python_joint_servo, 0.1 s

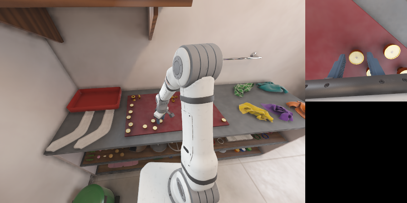R joints -15 25 127 0 28 145, 460 104 41, 0 0 -100, -77 64 0, 46. Torso joints 456. Base. Camera 6 153 691, 71 2 -70, 3 -100 0
arm.servo_j([-0.256, 0.437, 2.211, -0.007, 0.493, 2.523])
arm.gripper.move(0.046)
torso.move(0.456)
base.move(0.000, 0.000, 0.000)

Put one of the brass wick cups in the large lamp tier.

arm.servo_j([-0.253, 0.453, 2.212, -0.007, 0.475, 2.521])
